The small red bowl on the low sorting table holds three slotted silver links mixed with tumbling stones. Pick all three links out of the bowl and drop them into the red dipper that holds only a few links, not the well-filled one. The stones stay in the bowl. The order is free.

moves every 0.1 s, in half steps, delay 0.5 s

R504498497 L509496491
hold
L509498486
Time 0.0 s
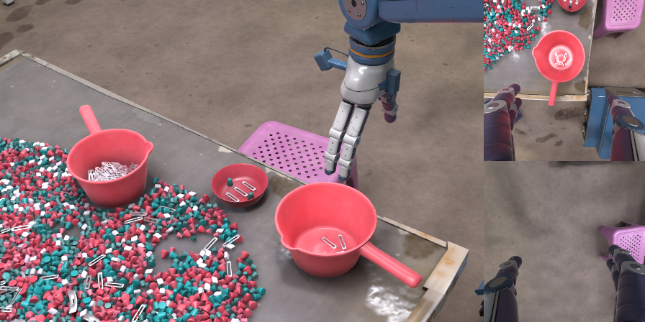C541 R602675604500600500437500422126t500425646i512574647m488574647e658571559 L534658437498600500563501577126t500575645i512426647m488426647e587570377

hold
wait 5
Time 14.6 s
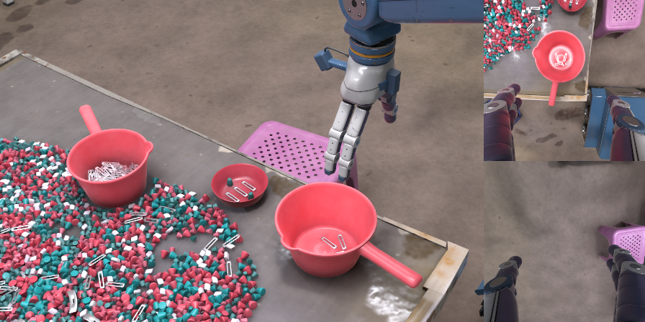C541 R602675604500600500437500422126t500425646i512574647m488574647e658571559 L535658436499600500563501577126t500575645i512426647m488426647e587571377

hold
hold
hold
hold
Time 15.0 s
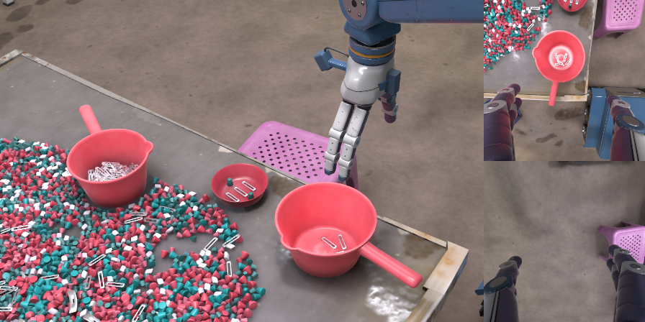C541 R602675604500600500437500422126t500425646i512574647m488574647e658571559 L535658436499600500563501577126t500575645i512426647m488426647e587571377

hold
hold
hold
hold
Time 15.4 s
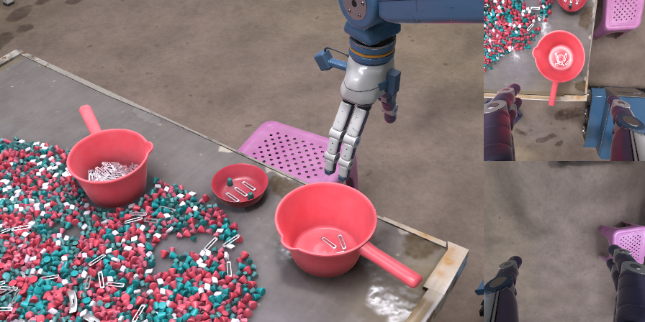C541 R602675604500600500437500422126t500425646i512574647m488574647e658571559 L535658436499600500563501577126t500575645i512426647m488426647e587571377

hold
hold
hold
hold
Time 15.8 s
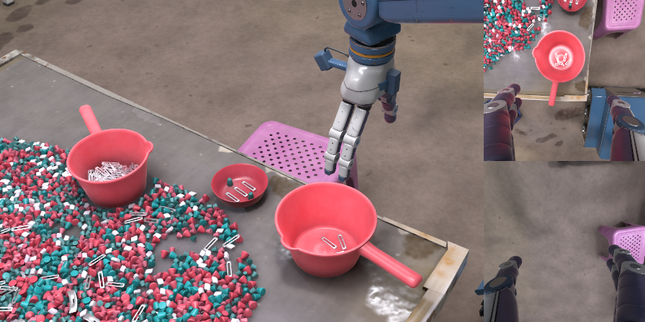C541 R602675604500600500437500422126t500425646i512574647m488574647e658571559 L535658436499600500563501577126t500575645i512426647m488426647e587571377

hold
hold
hold
hold
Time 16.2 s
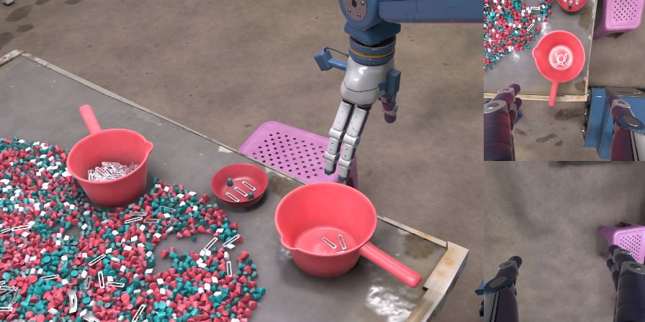C541 R602675604500600500437500422126t500425646i512574647m488574647e658571559 L535658436499600500563501577126t500575645i512426647m488426647e587571377

hold
hold
hold
hold
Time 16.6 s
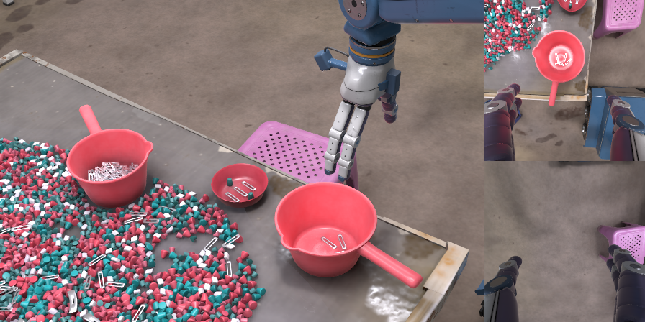C541 R602675604500600500437500422126t500425646i512574647m488574647e658571559 L535658436499600500563501577126t500575645i512426647m488426647e587571377

hold
hold
hold
hold
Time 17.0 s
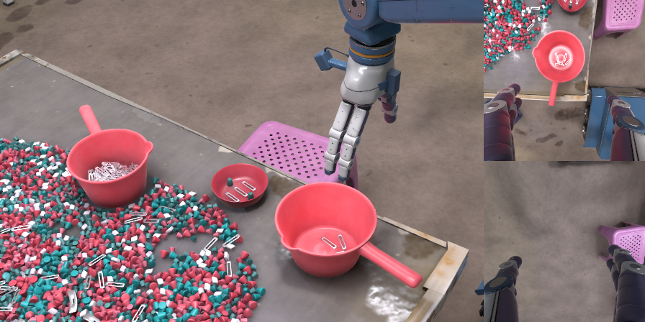C541 R602675604500600500437500422126t500425646i512574647m488574647e658571559 L535658436499600500563501577126t500575645i512426647m488426647e587571377

hold
hold
hold
hold
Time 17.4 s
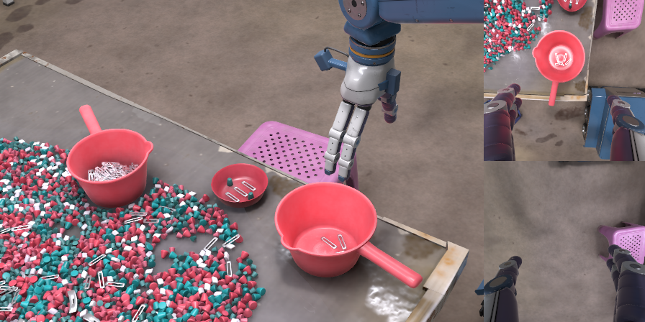C541 R602675604500600500437500422126t500425646i512574647m488574647e658571559 L535658436499600500563501577126t500575645i512426647m488426647e587571377

hold
hold
hold
hold
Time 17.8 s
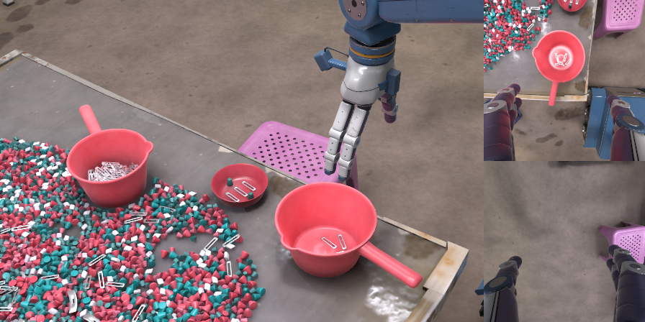C541 R602675604500600500437500422126t500425646i512574647m488574647e658571559 L535658436499600500563501577126t500575645i512426647m488426647e587571377

hold
hold
hold
hold
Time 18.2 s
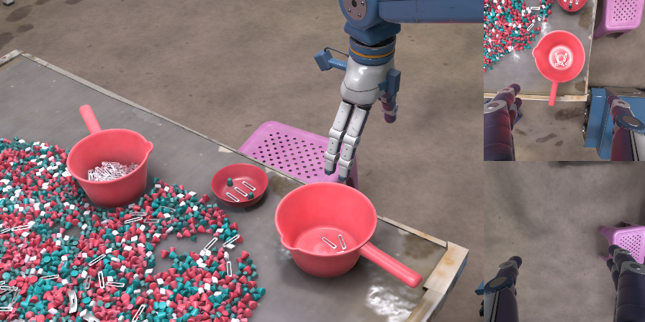C541 R602675604500600500437500422126t500425646i512574647m488574647e658571559 L535658436499600500563501577126t500575645i512426647m488426647e587571377

hold
hold
hold
hold
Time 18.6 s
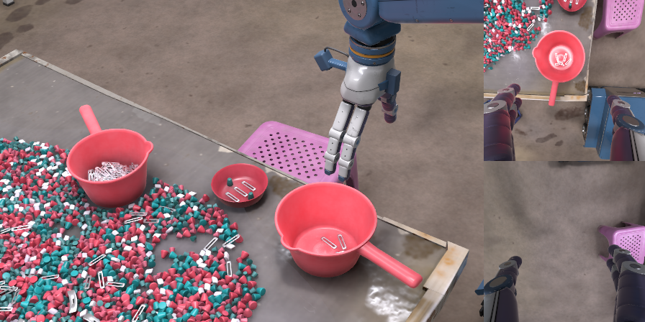C541 R602675604500600500437500422126t500425646i512574647m488574647e658571559 L535658436499600500563501577126t500575645i512426647m488426647e587571377

hold
hold
hold
hold
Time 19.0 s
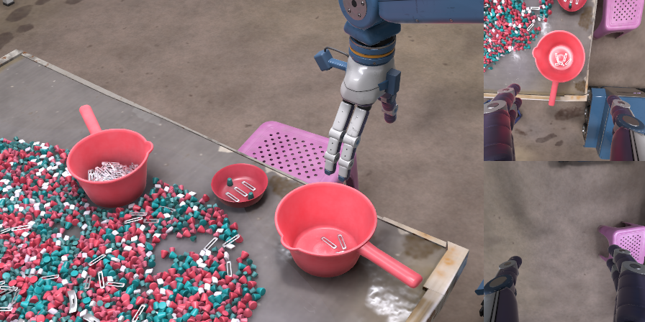C541 R602675604500600500437500422126t500425646i512574647m488574647e658571559 L535658436499600500563501577126t500575645i512426647m488426647e587571377

hold
hold
hold
hold
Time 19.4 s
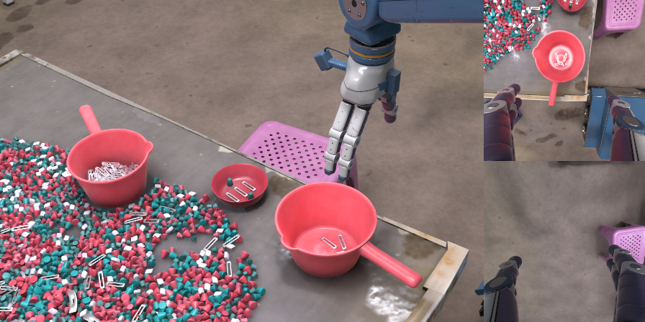C541 R602675604500600500437500422126t500425646i512574647m488574647e658571559 L535658436499600500563501577126t500575645i512426647m488426647e587571377

hold
hold
hold
hold
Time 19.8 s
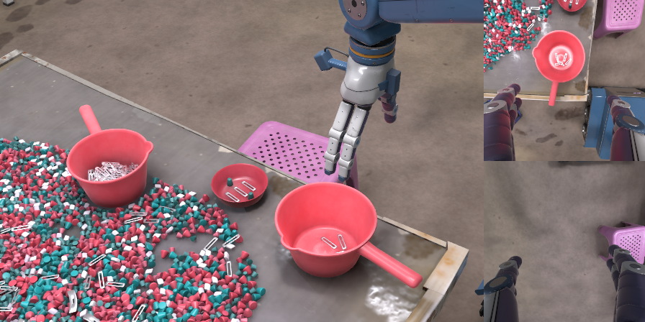C541 R602675604500600500437500422126t500425646i512574647m488574647e658571559 L535658436499600500563501577126t500575645i512426647m488426647e587571377

hold
hold
hold
hold
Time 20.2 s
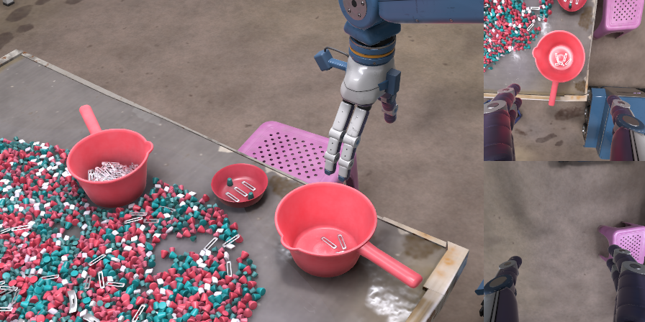C541 R602675604500600500437500422126t500425646i512574647m488574647e658571559 L535658436499600500563501577126t500575645i512426647m488426647e587571377

hold
hold
hold
hold
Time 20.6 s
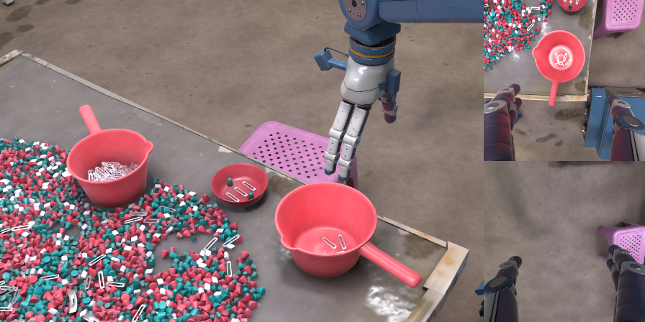C541 R602675604500600500437500422126t500425646i512574647m488574647e658571559 L535658436499600500563501577126t500575645i512426647m488426647e587571377

hold
hold
hold
hold
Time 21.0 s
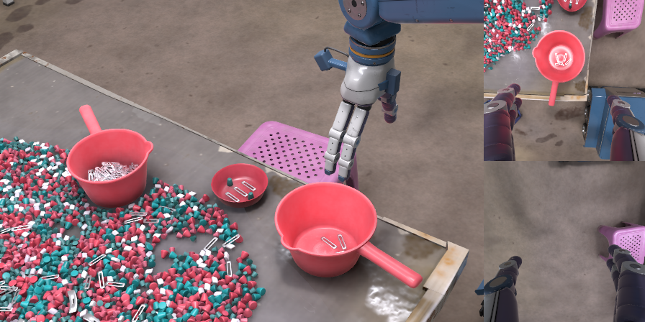C541 R602675604500600500437500422126t500425646i512574647m488574647e658571559 L535658436499600500563501577126t500575645i512426647m488426647e587571377

hold
hold
hold
hold
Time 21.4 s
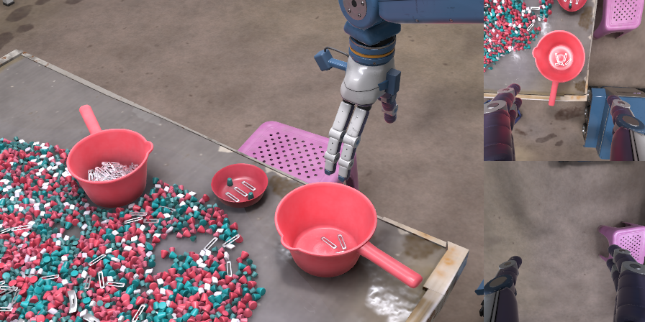C541 R602675604500600500437500422126t500425646i512574647m488574647e658571559 L535658436499600500563501577126t500575645i512426647m488426647e587571377

hold
hold
hold
hold
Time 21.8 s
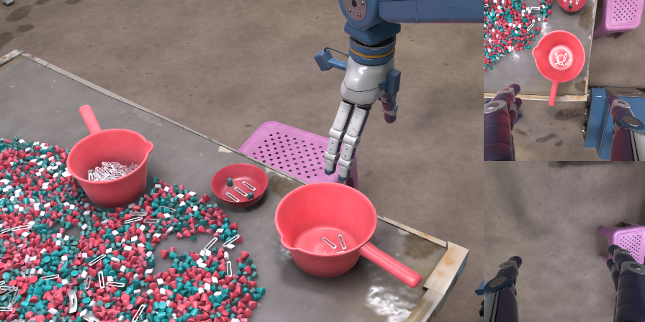C541 R602675604500600500437500422126t500425646i512574647m488574647e658571559 L535658436499600500563501577126t500575645i512426647m488426647e587571377

hold
L508496493t500499500i500501500m500501500
L501496503t500488500i500512500m500512500
L492498512i500512500m500512500
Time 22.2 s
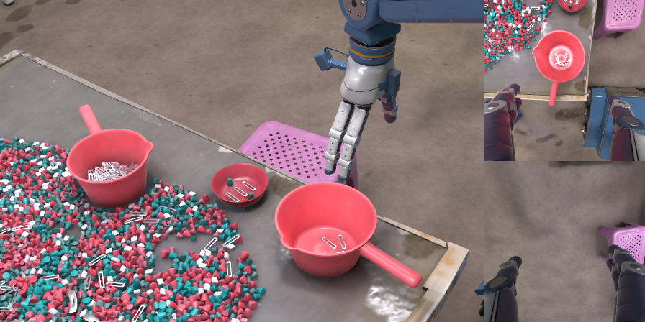C541 R602675604500600500437500422126t500425646i512574647m488574647e658571559 L535658436499600500563501577126t500575645i512426647m488426647e587571377

L494498508t500489500i500511500m500511500
Lt500493499i500511499m500511499
R504496495 Lt500494500i500511500m500511500
Lt500494500i500511500m500511500
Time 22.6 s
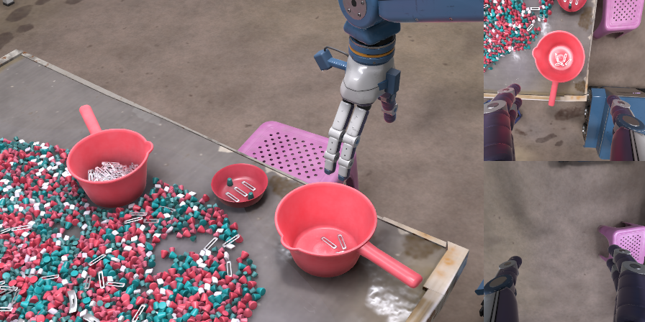C541 R602674604500600500437500422126t500425646i512574647m488574647e658571559 L534658438499600500563501578118t500568646i512433647m488433647e587568379

L508496493t500494500i500512500m500512500
Lt500493500i500512500m500512500
L509496491t500492500i500512500m500512500
L509496491t500491500i500512500m500512500
